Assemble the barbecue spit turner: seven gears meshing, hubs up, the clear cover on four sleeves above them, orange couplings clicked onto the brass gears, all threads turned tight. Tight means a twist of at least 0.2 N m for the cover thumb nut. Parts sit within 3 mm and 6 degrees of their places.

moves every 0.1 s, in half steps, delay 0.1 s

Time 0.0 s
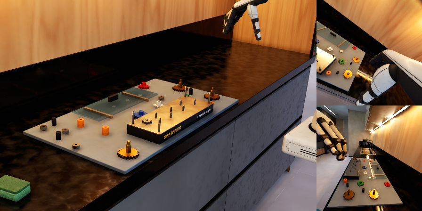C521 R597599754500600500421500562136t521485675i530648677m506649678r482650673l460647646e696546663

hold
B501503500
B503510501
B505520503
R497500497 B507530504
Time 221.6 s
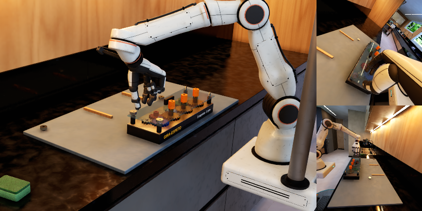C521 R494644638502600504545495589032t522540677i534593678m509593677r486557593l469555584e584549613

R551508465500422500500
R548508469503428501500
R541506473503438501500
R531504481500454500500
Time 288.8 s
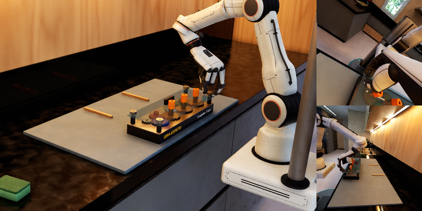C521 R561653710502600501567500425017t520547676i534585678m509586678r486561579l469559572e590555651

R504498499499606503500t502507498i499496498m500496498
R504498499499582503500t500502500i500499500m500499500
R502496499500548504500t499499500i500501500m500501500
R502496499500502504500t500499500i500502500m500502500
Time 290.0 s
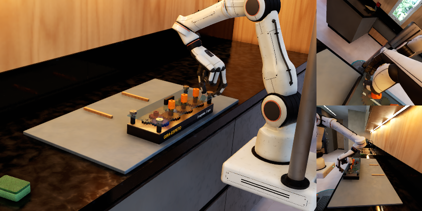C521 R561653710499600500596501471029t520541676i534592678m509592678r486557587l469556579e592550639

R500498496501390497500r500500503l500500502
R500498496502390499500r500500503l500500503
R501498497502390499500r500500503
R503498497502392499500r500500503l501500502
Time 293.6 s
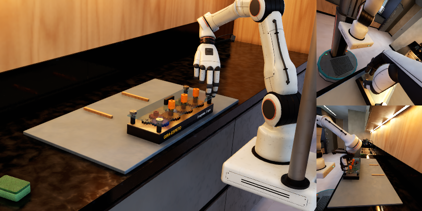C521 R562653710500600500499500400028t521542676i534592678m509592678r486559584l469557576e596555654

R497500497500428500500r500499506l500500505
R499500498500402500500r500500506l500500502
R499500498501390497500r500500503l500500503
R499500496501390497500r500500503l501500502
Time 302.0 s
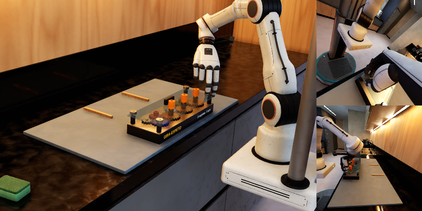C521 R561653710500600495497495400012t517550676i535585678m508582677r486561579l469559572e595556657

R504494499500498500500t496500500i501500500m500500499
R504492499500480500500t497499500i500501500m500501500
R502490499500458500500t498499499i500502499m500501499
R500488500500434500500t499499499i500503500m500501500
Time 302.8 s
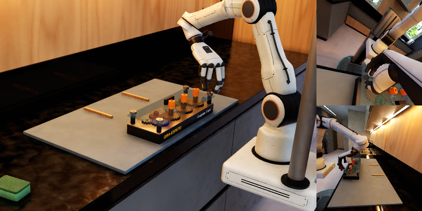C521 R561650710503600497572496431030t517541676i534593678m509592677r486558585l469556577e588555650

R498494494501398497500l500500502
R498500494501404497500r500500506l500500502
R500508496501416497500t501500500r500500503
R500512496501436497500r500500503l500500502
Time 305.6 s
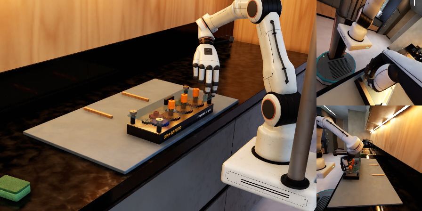C521 R561653710500600494503494400010t508553674i535586678m508581676r486558582l469558574e594557657

R504490500502432499500t502498500i500503500m500501499l501500500
R502490499501414497500t503492501i500506500m500505500r500499503l501500502
R500488500501406497500t507488502i499507500m501511501r500497504l501499505
R499486498499408498500t508490502i499504500m501513501r500499508l500499504
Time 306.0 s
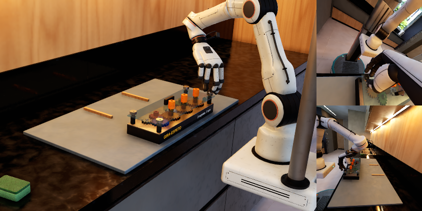C521 R562650710502600496557496418022t512546675i535592678m508587676r486557584l469557576e589556653

R499486498499412498500t507494501i499502500m501507501
R499484498501430497500t505497501m500501501r500501505l500500502
R497472499501460497500r500500503l500500502
R494462502501480497500t502500501i500499500r500500504l501499506
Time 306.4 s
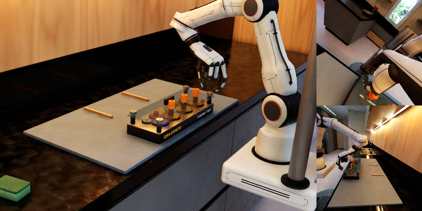C521 R561646710504600498590495456033t520539677i534594678m509594678r486557591l469557580e589553645

R487468510500470500500t501501500m500499500l500500502
R480482514500446500500l501500502
R477492513501428502500l501499502
R477500513501418502500l501499502
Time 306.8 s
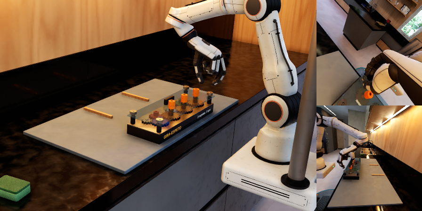C521 R557642713504600499599496490031t521540677i534593678m509593678r486557594l470556583e590551640

R476502516501412504500
R470504518501410504500
R469506519503410503500
R468506517503412503500
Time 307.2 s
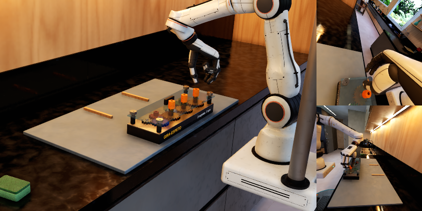C521 R551644717503600500585497553031t521540677i534593678m509593678r486557594l470555584e597547630

R470506518503412503500
R470504518505414502500
R470506518505414502500
R470504518503414503500
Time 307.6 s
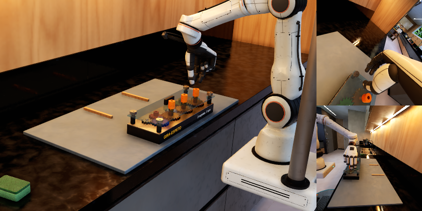C521 R544645721502600502534497594031t521540677i534593678m509593678r486557594l470555584e607545621

R472504517504418505500
R476504516506424504500
R481502512506440504500
R487500510503460503500
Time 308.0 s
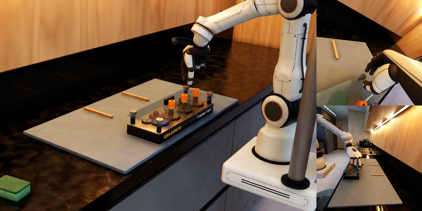C521 R538647725500600504480496598031t521540677i534593678m509593678r486557594l470555584e611544617

R495500504503482503500
R501498502
hold
hold
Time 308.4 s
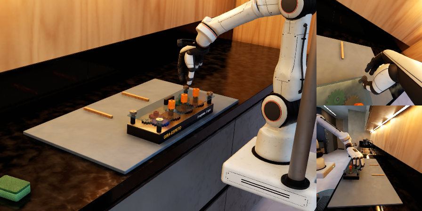C521 R537647725499600506472494596031t521540677i534593678m509593678r486557594l470555584e612544617

R500512500
R500524500t500502500i500496500m500497500
R502532499t500505500i500494500m500495500
R503528501i500494500m500495500
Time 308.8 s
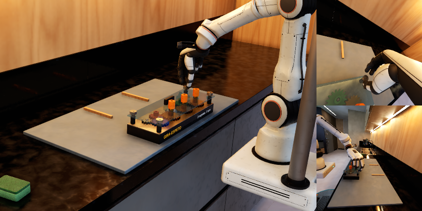C521 R537651725499600505472494596026t521542677i534590678m509591678r486557594l470555584e611544618

R503516501501502502500t500504500i500494500m500495500
R500504500500506500500t500504500i500494500m500495500
R499502498500516500500t500499500i500494500m500495500
R499502498498530501500t500501499i499498499m500499499
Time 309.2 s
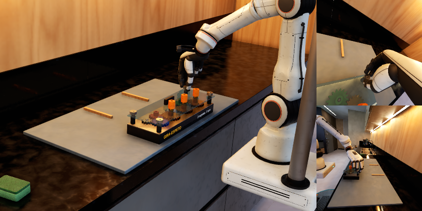C521 R537653726499600505478494597018t520545677i534584679m509586679r486557594l470555584e610545620

R499502498500552500500t503514496i498493497m500494497r500501497l500500498
R499502498500572500500t504528491i497488495m499488494r500500496l501500496
R498500501502584499500t505535487i497483493m499483492r500500496
R501500502499588498500r500500496l501501496
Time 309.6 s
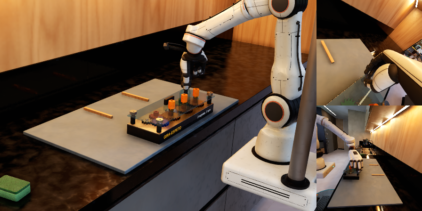C521 R537653726500600506526494596014t518548676i534582678m509586678r486557591l470555581e602546626

R501500502499592496500t508533487i496484494m499482491r500500496l501501496
R503498501499596496500t511533487i496486495m499481491r500500496
R501500504497600499500t514533488m499483492r499501496l500501497
R503500503497600499500t516533488r499501496l500501497
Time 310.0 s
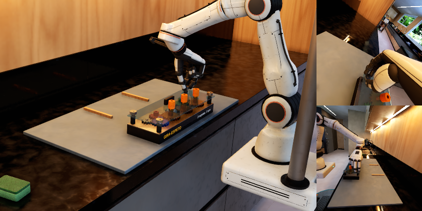C521 R536653726503600505582494557012t514549675i534579677m508587678r486557586l470557577e584552639

R504500500497600499500m499480491r499501496l500501497
R503502497497568499500t516533487r500501496l500501497
R501502497497528499500
R505506496496506500500
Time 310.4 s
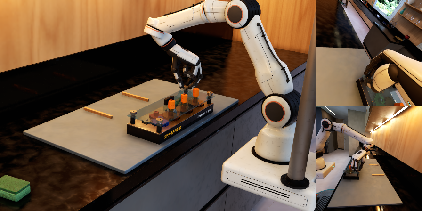C521 R537652727506600503599494512001t524558673i533576676m508585677r486558581l469558573e575560649

R503512497t501520492m500485493r500502499l500501499
Rt501521491
Rt501522491m500484493
Rt500515494i498495497m500488494r499500502l501499502
R502510495t499498500i500506500m501499498r499500505l501499504
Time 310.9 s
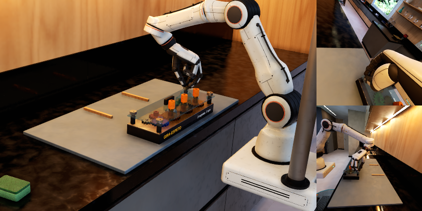C521 R537652727505600502599495511000t524559673i533576676m507585678r486560581l469559573e575561650

R502508495t498484503i502516502m501507500r500498511l500499507
R505506496t497480504i502517503m502509501l501497509
R505502496t497476505i501517503m501509501r500499507
R500500496t496476505i499506501m500504501r500500503l501498504
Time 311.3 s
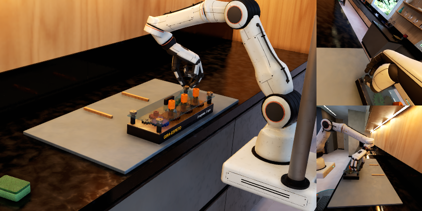C521 R537652726505600501599495511029t522543676i535593678m509593678r486557592l470556582e575561650

R501484497500500500500t499491501i499501500r500500502l500500502
R506466498t500502500i499498500m500499500
R517450489t501506499
R533442479t501503500i500501500m500502500
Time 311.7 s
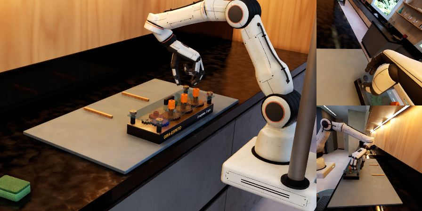C521 R538646725505600501599495511036t521537677i533594678m509594678r486557594l470556584e577559648

R555434464499500503500t500495500i500507500m500508500
R575432450500500504500t500489500i500512500m500512500
R583434444
R583436444498500501500
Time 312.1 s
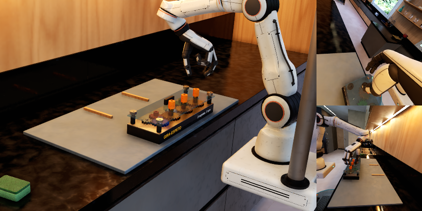C521 R552632716502600502599498511055t521529677i533605678m509605678r486557594l470556584e592549635

R573442450496500501500
R566448455
R549462466497502499500
R534476478
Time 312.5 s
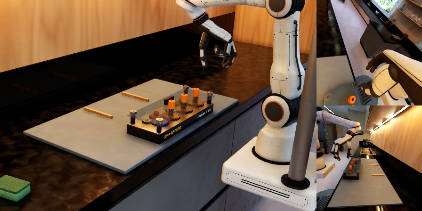C521 R566621707499600501599500511058t521527677i533606678m509606678r486557594l470556584e605545623

R517488489
R507496495499500498500
hold
hold
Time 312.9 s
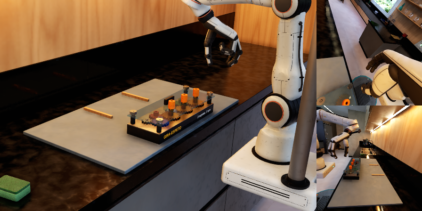C521 R568619705500600501599500511058t521527677i533606678m509606678r486557594l470556584e607545621

hold
hold
hold
hold
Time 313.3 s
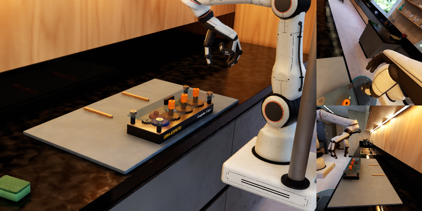C521 R568619705500600501599499511058t521527677i533606678m509606678r486557594l470556584e607545622

hold
hold
hold
hold
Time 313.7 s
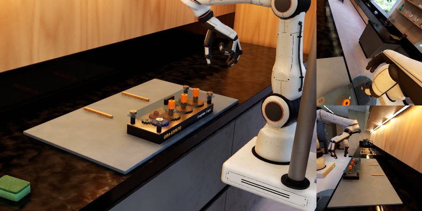C521 R568619705500600501599499511058t521527677i533606678m509606678r486557594l470556584e607545622

hold
hold
hold
hold
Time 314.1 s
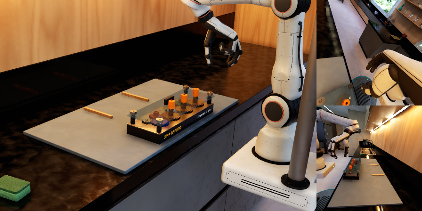C521 R568619705500600501599499511058t521527677i533606678m509606678r486557594l470556584e607545622

done
